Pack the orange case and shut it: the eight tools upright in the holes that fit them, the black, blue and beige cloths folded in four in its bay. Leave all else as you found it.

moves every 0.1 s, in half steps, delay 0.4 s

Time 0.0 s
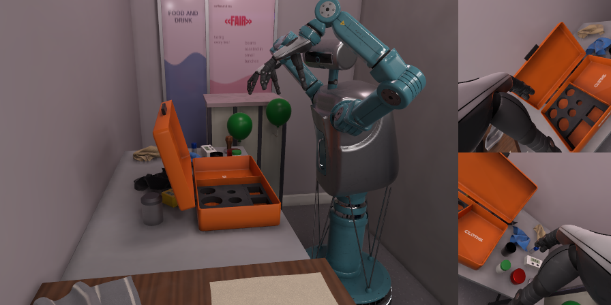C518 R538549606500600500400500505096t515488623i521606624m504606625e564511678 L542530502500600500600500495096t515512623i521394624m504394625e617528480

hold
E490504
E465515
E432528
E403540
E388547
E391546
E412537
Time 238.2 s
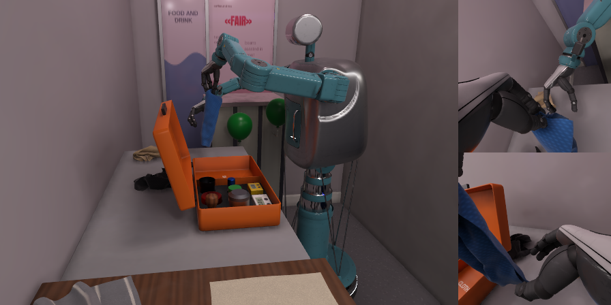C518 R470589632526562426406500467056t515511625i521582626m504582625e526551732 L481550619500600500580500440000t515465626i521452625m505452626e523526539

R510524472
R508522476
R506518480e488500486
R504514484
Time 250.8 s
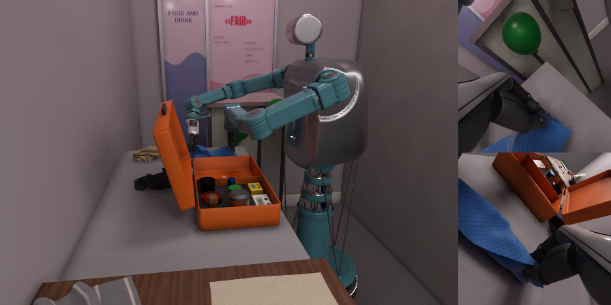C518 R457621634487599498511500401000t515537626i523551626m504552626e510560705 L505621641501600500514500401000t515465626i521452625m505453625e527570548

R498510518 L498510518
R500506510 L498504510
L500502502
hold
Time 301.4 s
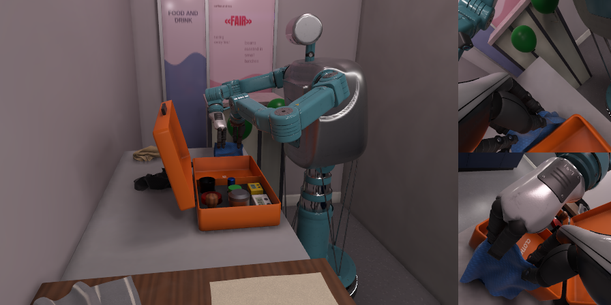C518 R493604590501600500514500401001t516534625i523549625m504550626e504558683 L512604593500600501515501401000t514464625i521449626m504449626e546560505

R508520454 L506520454
R506522454 L506522456
R506524456 L506524456
R506528458 L506528458
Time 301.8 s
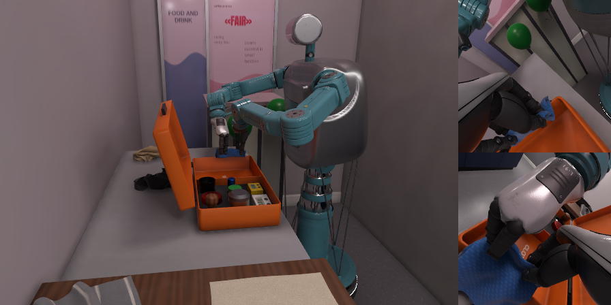C518 R495607580501600500514500401001t516534625i523549625m504550626e505559673 L514607583500600500514500401000t514464625i521449626m504449626e553560499

R506530460 L506532460
R506532462 L506532460
R506530462 L506530460e526494486
R506530462 L506528460
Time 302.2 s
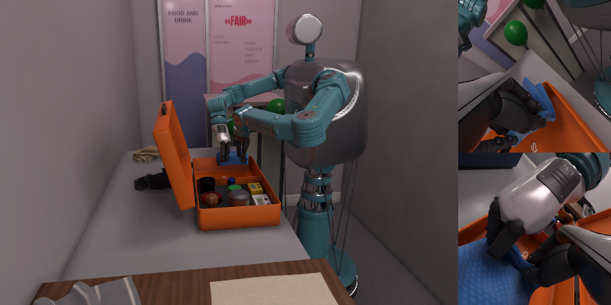C518 R497612570501600500514500401001t516534625i523549625m504550626e507562663 L515612573500600500514500401000t514464625i521449626m504449626e561560494

R506528462 L506528462
R504524466 L506524468
R504518472 L504520472
R502514478 L502516478
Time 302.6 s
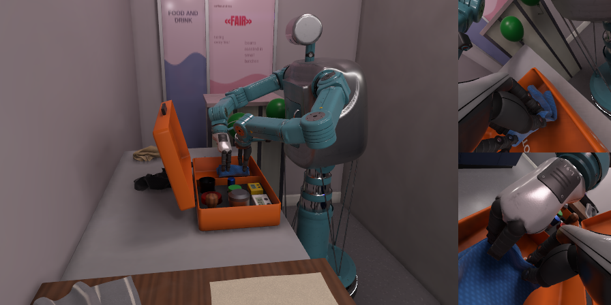C518 R498619562501600500514500401001t516534625i523549625m504550626e510565654 L516619564500600500514500401000t514464625i521449626m504449626e567560491

R502512484 L502512484
R502508492i497490496 L502508490
hold
hold
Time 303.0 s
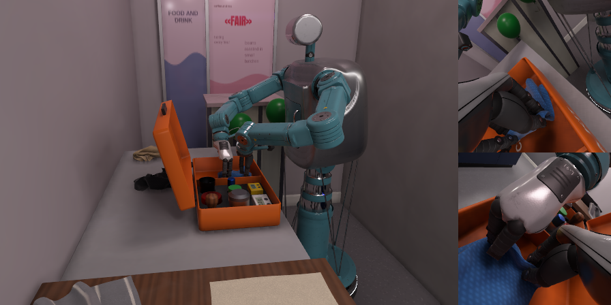C518 R499624555501600500514500401001t516534625i523549625m504550626e514567645 L517624557500600500514500401000t514464625i521449626m504449626e572560489

hold
Ri500490496
Rt501510497i500496499m501501499 Lt502490497i500503499m500500499
Rt500500499i501508501m501510500 Lt502501499i500491501m500491500
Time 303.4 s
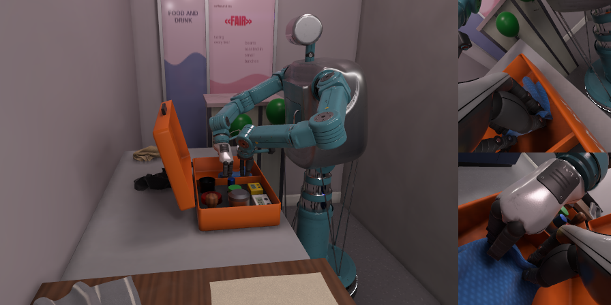C518 R499625553500600500514500401001t515534625i521550626m503551626e516567643 L518625555500600500514500401000t514464625i521449626m504449626e573560489

Rt500492499i500516499m500515499 Lt502508499i500484500m500489499
Rt500490499i500516499m500513499 Lt501511499i500484499m500487499
Rt500491500m500509500 Li500485498m500490500
Rt500496500i500505500 Lt500504500i500493499
Li500499500
hold
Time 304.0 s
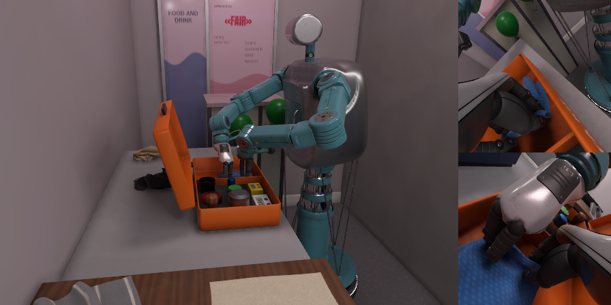C518 R499625553500600500514500401008t515534624i521556626m504559626e516567643 L518626555500600500514500401007t515465625i521443626m504442625e573560489

Li500502501
hold
Rt500501500
hold
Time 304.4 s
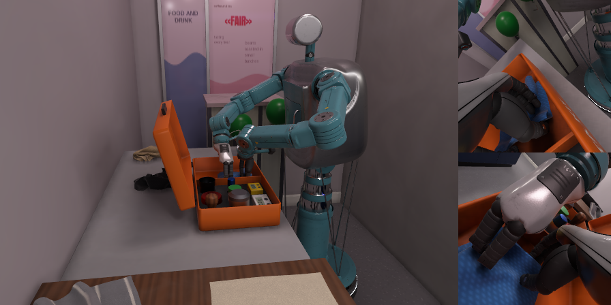C518 R499625553500600500514500401027t515526624i521568625m504568625e516567643 L518626555500600500514500401027t515474624i521430625m504433625e573560489

hold
R500498498 L500498500
R500488494 L500486496
R500474492e496478492 L500472490
R502460490e492470492 L502458488
R502450488 L502450488
R500448490 L500446492
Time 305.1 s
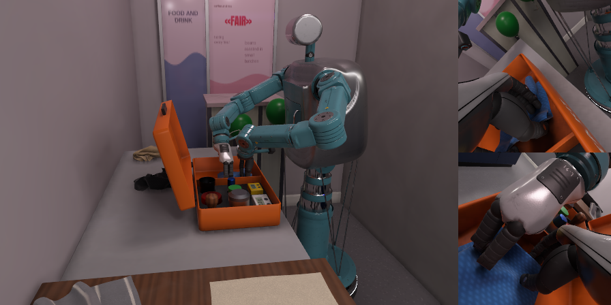C518 R499625552500600500514500401026t515526624i521568625m504568625e516567643 L518625555500600500514500401026t515474624i521432626m504433625e573560489

R498448494 L500448494
R496452496 L502454496
R496460496e492468496 L502460496
R498468496 L500468496
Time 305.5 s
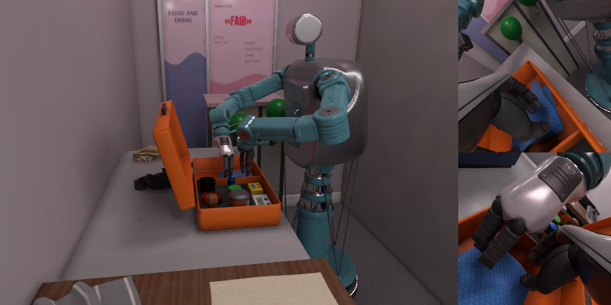C518 R500616550500600500514500401026t515527624i521568625m504568625e515562641 L518616553500600500514500401026t515474624i521432626m504433625e575556488

R500476498 L500476498
L500488500
R500496500
hold
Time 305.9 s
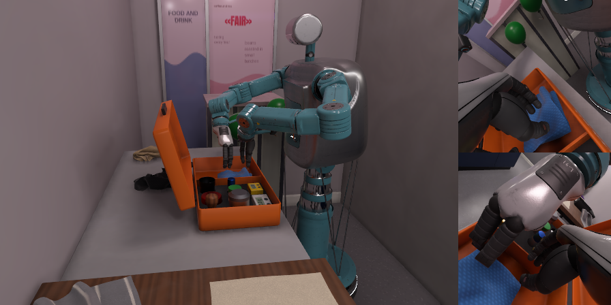C518 R499607549500600500514500401026t515527624i521568625m504568625e513556641 L518606552500600500514500401026t515474624i521432626m504433625e576553487

hold
R488494518500504500500t500496500i500503500m500503500 L500490502502492496500t500503500i500498500m500497500
R476488540498510500500m500504500e472490550 L500478504502486492500t500508500i500492500m500492500
R464482558494516500500i500503500 L500468506504480488500t500513500i500487500m500487500
R458478570494518500500 L502464506506476486500t500512500i500488500m500488500
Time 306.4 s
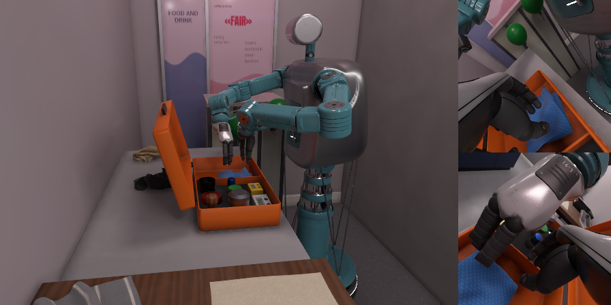C518 R499604549500600500514500401026t515527624i521568625m504568625e513554641 L518604551500600500514500401026t515474624i521432626m504433625e576552486

R456474576494520500500 L502460506506472484500
R454474580492522500500 L502460506506472484500
R452478582492522500500 L500462510506472484500
R452486582492520500500e490492590 L498466512506472484500
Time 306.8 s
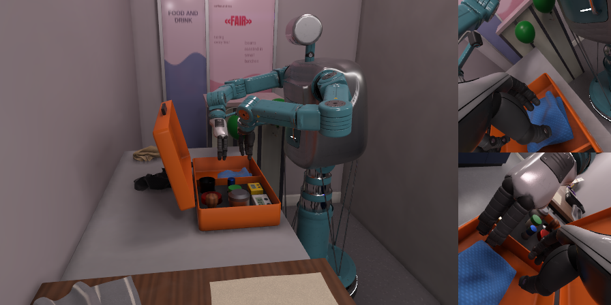C518 R493601558500600497506497400033t515523624i521571625m504571625e508552650 L518599552506600503525501403045t515483625i521423626m504423625e576551486

R454494582492520502500 L494474514508476484500
R454500586492522502500 L492480518510478488500e492492502
R456506586490522502500 L490484520510480488500
R456508586490522504500 L490486520510480488500
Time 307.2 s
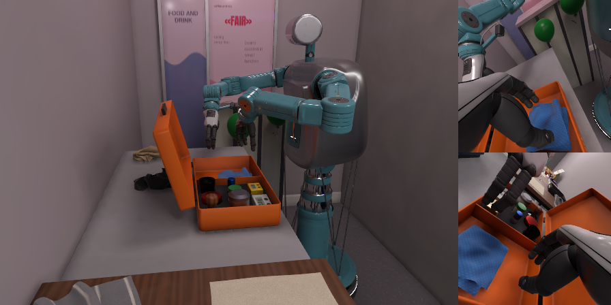C518 R483596575498600492490492401034t515523624i521571625m504572625e503551670 L519590554517598509545501411055t515488624i521418626m504418625e577548485

R456510586490522504500 L488488520510480490500
R454510586490522504500 L488486522510480490500
R456510586490522504500 L490486522510480490500
R456508584490522502500e528504564 L490486520510480488500
